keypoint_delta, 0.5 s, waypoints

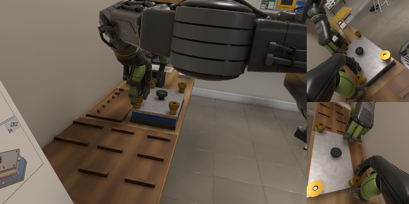R 21 255 876, 0 100 0, -74 0 -67, 35, tips 15 21 124, 23 72 125, 6 72 125, -10 40 66, -21 39 60. L -15 255 698, 0 100 -1, -36 -1 -93, 35, tips 15 -22 124, 24 -72 125, 6 -72 125, -10 -40 66, -22 -39 60. Base. Camera 327, 3 35 93, 100 -10 0

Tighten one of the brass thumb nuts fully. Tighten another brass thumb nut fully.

R500500500503500504497500498t500500500i500501500m500500500r500501499l501500499 L500498500539501501459500501t500500500i500500500m500500500l500500500 B500500500
